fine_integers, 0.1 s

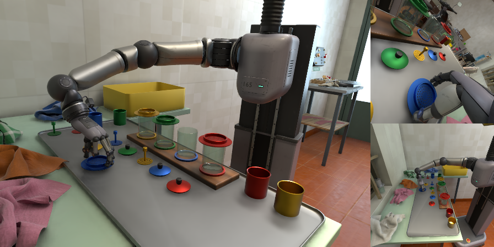R 551 -242 28, 0 0 -100, -15 99 0, 69, tips 12 -2 105, 19 80 105, 5 80 105, -8 34 55. Base. Camera 910 288 327, -78 -55 -30, -59 81 6
55072,-24210,2808,2395,-31290,30,6911,1219,-153,10471,1941,8013,10542,549,8023,10538,-814,3402,5541,0,0,0

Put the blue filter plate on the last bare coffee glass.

55064,-24261,2605,2391,-31290,29,4976,1218,947,10471,1941,6813,10542,548,6823,10538,-815,3398,5477,-12,7,0
